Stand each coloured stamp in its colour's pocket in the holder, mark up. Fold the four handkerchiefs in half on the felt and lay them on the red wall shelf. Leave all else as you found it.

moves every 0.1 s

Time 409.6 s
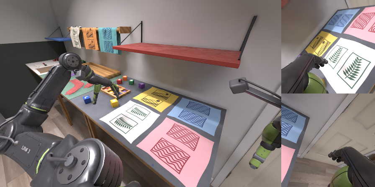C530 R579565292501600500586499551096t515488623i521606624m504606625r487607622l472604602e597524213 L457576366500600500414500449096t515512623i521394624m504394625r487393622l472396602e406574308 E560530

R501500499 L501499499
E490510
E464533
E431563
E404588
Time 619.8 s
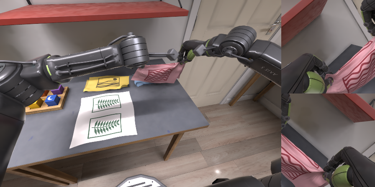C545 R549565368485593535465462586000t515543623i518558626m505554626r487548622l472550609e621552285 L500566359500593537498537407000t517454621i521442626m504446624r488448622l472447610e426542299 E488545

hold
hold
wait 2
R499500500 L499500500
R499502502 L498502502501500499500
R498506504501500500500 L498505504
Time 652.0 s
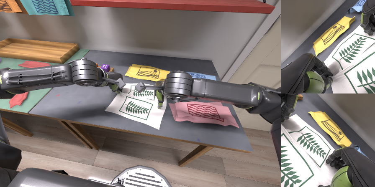C548 R522600331500600501499499600056t515511625i521582625m504582625r488583621l472585609e598561291 L473598340502600504465505406000t515453622i520442626m504446624r487450622l472449609e389553299 E510548

R500502499
R501503499
R501503499
R501503499
hold
R501503498
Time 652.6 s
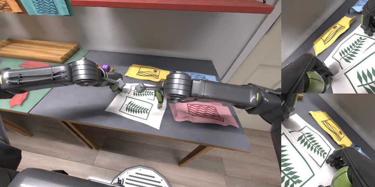C548 R522601331499600501499499600056t515511624i521582625m504582625r487583621l472585609e598562292 L473598341502600504465505406000t515453622i520442626m504446624r487450622l472449609e389553299 E510548

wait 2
Rt500501500r500496500l501496500
Rt500506500i500497500m500499500r500494500l501494500
R501503499500500500500t500512499i500494500m500497500
Rt501521497i500490499m500494499
Rt502530494i500486498m500491499r500498500l500498500
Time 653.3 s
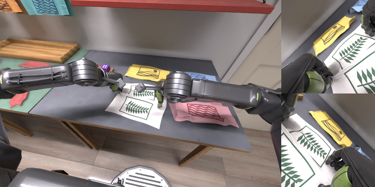C548 R522601331499600501499499600047t515517624i521577625m504581625r488577621l473579609e598562292 L473598341502600504465505406000t515453622i520442626m504446624r487450622l472449609e389553299 E510548

R501502499t502526494i500487498m500490499r500496500l500496500
R501502498t501512497m500492499r500493500l500493500
R501502497t499499502i500495500m500493500r500491500l500492500
R501502497499500500500t499493504i500500501r500492500l500493500
R501503497t499492503r500494500l500495500
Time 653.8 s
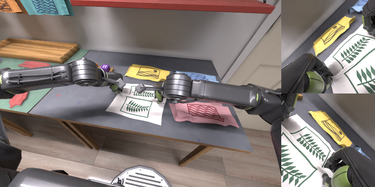C548 R522601331499600502499498600017t516537621i521565624m504572624r488568621l473570609e598562291 L473598340502600504465505406000t515453622i520442626m504446624r487450622l472449609e389553299 E510548

Rt499494502m500495501r500496500l500496500
Rt499495501r500497500l500497500
Ri500502501
Rt500495501i500503501m500497500r500502500l500502500
Rt500492501i500506501m501500500r500507500l500507500
Rt500490501i500507500m500502500r500510500l500510500
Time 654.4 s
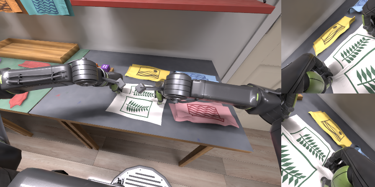C548 R522601331499600502499498600025t515530623i521568625m504572625r488566621l473568609e598562291 L473598341502600504465505406000t515453622i520442626m504446624r487450622l472449609e390553299 E510548

R501503497t500489501r500508500
Rt500489501i500506500m500502500
Rt500489501i500505500r500502500
Rt500490502m500502501
Rt500495501i500502500r500496500l500496500
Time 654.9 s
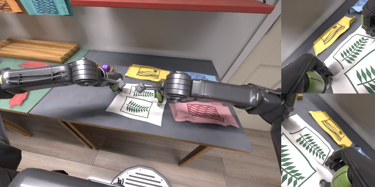C548 R522601331499600501499499600035t515523624i521575625m504573625r487574622l473576609e598562291 L473598341502600504465505406000t515453622i520442626m504446624r487450622l472449609e389553299 E510548

Rt500502500i500497500m500500501r500495500l500495500
Rt500507499i500494500m500499500r500495500
Rt501510498i500493499m500498499
Rt501512497i500494499m500496499l500499500
Rt501512497i500494499m500495499r500498500l500498500
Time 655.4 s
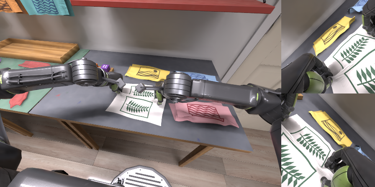C548 R522601331499600501499499600026t516530623i521569624m504573625r488569622l472571609e598562292 L473598341502600504465505406000t515453622i520442626m504446624r487450622l472449609e389553299 E510548

Rt500506499
Rt500501500i500497500m500496500r500498500l500498500
Rt499496502i500500501r500498500l500498500
Rt499495502i500501501r500498500l500497500
Rt499494502i500502501r500498500
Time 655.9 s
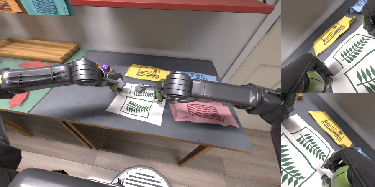C548 R522601331499600502499498600018t516535622i521566625m504570624r488566621l472568609e598562291 L473598340502600504465505406000t515453622i520442626m504446624r487450622l472449609e389553299 E510548

Rt499489502i500505501m500501501r500505500l500505500
Ri500506501
Rt500498501i500498501m500497501r500498500l500498500
R501502498t500500501
Ri500497500m500496500
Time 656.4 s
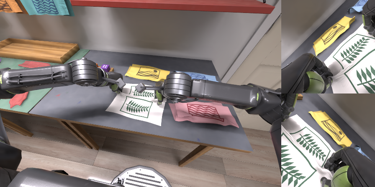C548 R522601331499600501499499600022t515529624i521566626m504568625r488566622l472567609e598562291 L473598341502600504465505406000t515453622i520442626m504446624r487450622l472449609e389553299 E510548

Rm500499499r500495500l500495500
R501502497t501512497i500493498m500496499
Rt502520493i500488496m500495498r500497500
R501501498t503525490i499486495m500494498
Rt502520491i499488496m500494498r500498500l501499500
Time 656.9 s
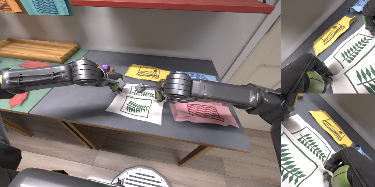C548 R522601331499600501499499600003t516543620i521558623m504563624r488561622l472563609e598562291 L473598341502600504465505406000t515453622i520442626m504446624r487450622l472449609e389553299 E510548

Ri499490497
R501500499t502515493i500489496m500495499l500498500
Rt502515493i500487496m501495499r500498500l500498500
R501501499t502516493m501494499r500498500l500497500
Ri499486495
Rt502517492i499486495m500494498r500498500l500498500
Rt502518492i499485495m500493498r500498500l500498500
Rt502518491
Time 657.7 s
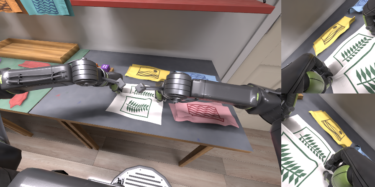C548 R522601331499600501499499600000t517545621i521558625m504560624r488556622l472557609e598562291 L473598341502600504465505406000t515453622i520442626m504446624r487450622l472449609e389553299 E510548

R500501498i499484494r500498500
Rt502519491m500492498l500499500
hold
R501501498t502520490m500492497r500499500l500499500
R501501498i499483493r500499500l500499500
hold
Rr500499500
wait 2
R501498499500500500500 L501497499501500500500
R501495499501500500500 L501495499
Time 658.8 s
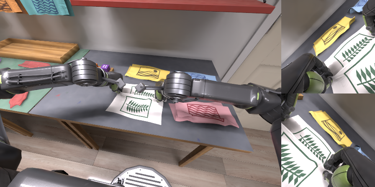C548 R522600331500600501499499600000t517545621i522558625m504558624r487553622l472556609e598561291 L473597340502600505465505406000t515453622i520442626m504446624r487450622l472449609e389553299 E510548

R501491499503500500500 L500494499502501500500
R501487500504500500500l500499500 L500493499503501499500
R501486500504500500500 L501492499
R501486501504500500500 L501491500502500499500
R501485501504500500500 L501490500503501499500
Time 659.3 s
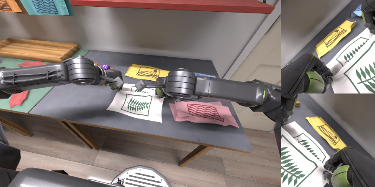C548 R522594332500600508499492600000t517545621i522559625m504558624r487553622l472555609e598558292 L473593341503600509464510407000t515453622i520442626m504446624r487450622l472449609e389552298 E510548

R501484502505500500500 L501488501504501499500
R502483503505500500500 L501485502504500499500
R502481504506500500500 L501483503505500498500
R502481504506500500500 L502481504505500498500
R502481505506500500500 L502481505506500498500
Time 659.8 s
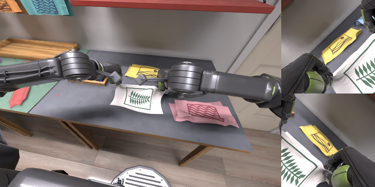C548 R523585334500598518499482598000t517545621i522559625m504558624r487553622l472555609e599554292 L474585343506598518464519409000t515453622i520442626m504446624r487450622l472449609e388550297 E510548

R502481506506500500500 L502481506506500498500
R502482508506500500500 L502481507505500498500
R503483511506500500500i498482493 L503483510505500498500
R504484513505500501500 L504484513505500498500e501496502
R504485514505500501500t502520490m501493497 L504484515505500498500e501494502
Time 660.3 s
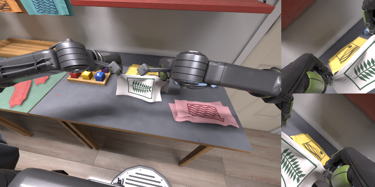C548 R524575341499596528499472596000t517545621i521558626m504558624r488553622l472555609e599550291 L475576350510596527465529411000t515453622i520442626m504446624r487450622l472449609e388548297 E510548

R504485514505500500500t502521490r500499500 L503485515505500498500
R504485515505500500500 L503485514505500498500
R503487516505500500500 L504486515504500499500
R504489517504500500500 L505488517504500499500
R504492517503500500500t502521489 L504491518504500499500
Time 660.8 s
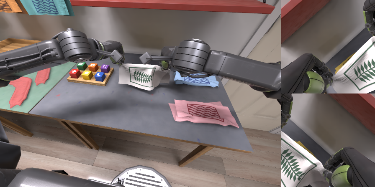C548 R526569351500593536499464593000t517545621i521559626m505558624r488552622l472555609e600548291 L477569360513593534466537413000t515453622i520442626m504446624r487450622l472449609e390547299 E510548

R504493517503500500500 L504493517503500499500
R503495515503500500500 L504494514502500499500
R503496511 L503496510
R502498505 L502497506501500499500
R501498501501500501500
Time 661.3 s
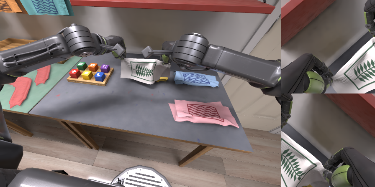C548 R527567357500592539499461592000t517545621i521559626m505558624r488552622l472555609e599547291 L478567366514592537466539414000t515453622i520442626m504446624r487450622l472449609e393547302 E510548

L500499499
hold
hold
hold
hold
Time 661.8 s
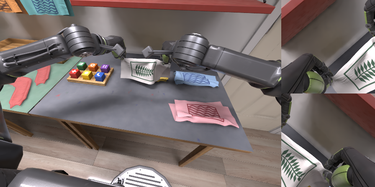C548 R527567357499592539499461592000t517545621i521559626m505558624r488552622l472555609e599547291 L478567366514592537466540415000t515453622i520442626m504446624r487450622l472449609e393547302 E510548

hold
hold
hold
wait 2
R501501499 L501501499
R501503498 L500503499
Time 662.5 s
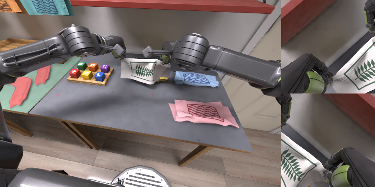C548 R527567357499592539499461592000t517545621i521559626m505558624r488552622l472555609e599548291 L478568366514592537466540415000t515453622i520442626m504446624r487450622l472449609e393548302 E510548

R501506497 L500507498
R501509497 L499510497499500501500
R501510495499500500500 L499512495
R501510493 L499511493499500501500
R500511491498500500500 L499511491
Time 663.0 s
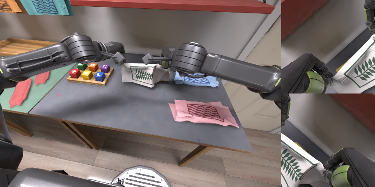C548 R527572356499592538499462592000t517545621i521559626m505558624r488552622l472555609e600550290 L477573365514592536466538414000t515453622i520442626m504446624r487450622l472449609e392550301 E510548

R499511490498500500500 L499510490498500501500
R499510489498500500500 L499510490498500501500
R499509489497500500500 L498510489498500501500
R499509488497500500500 L498509488497500501500
R499509488497500500500 L499508488497500501500e498498497
